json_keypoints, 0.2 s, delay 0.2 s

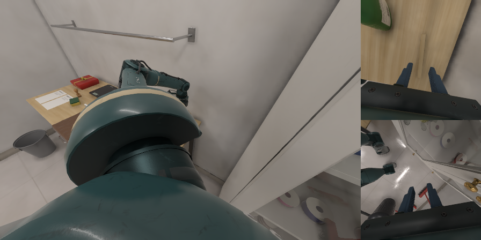R 394 -147 1061, 14 0 -99, 99 1 14, 30. L 294 673 845, -7 9 -99, 82 57 -1, 40. Base. Head 68 42. Camera 61 77 1358, 28 69 -67, 93 -38 0
{"right": {"points": [377.1, -147.9, 1179.5, 368.9, -147.5, 1057.2, 418.4, -147.1, 1064.1]}, "left": {"points": [303.2, 662.1, 964.3, 318.7, 689.8, 844.8, 269.8, 655.5, 845.4]}, "base": [0.0, 0.0, 0.000], "head": [1.186, 0.734]}

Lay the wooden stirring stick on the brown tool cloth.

{"right": {"points": [376.7, -147.6, 1179.7, 368.8, -147.3, 1057.4, 418.2, -146.8, 1064.4]}, "left": {"points": [300.9, 665.5, 955.1, 315.6, 690.7, 835.4, 270.8, 657.5, 835.9]}, "base": [-0.1, 0.0, 0.000]}
